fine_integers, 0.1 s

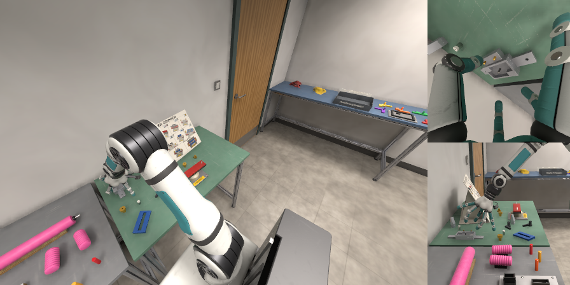R 730 48 85, 54 4 -84, 14 98 13, 97, tips 0 -57 147, 113 -37 129, 33 46 147, -33 46 147, -113 -37 129. Base. Camera -6 118 771, 47 -63 -63, -80 -60 0
73047,4777,8516,2279,25602,1199,9742,0,-5698,14663,11267,-3672,12896,3336,4562,14665,-3345,4570,14662,-11253,-3696,12902,0,0,0

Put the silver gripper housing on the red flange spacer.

73162,4762,8351,2300,25765,1171,9744,0,-5719,14664,11319,-3704,12884,3364,4585,14667,-3369,4592,14664,-11278,-3708,12877,1,-1,0
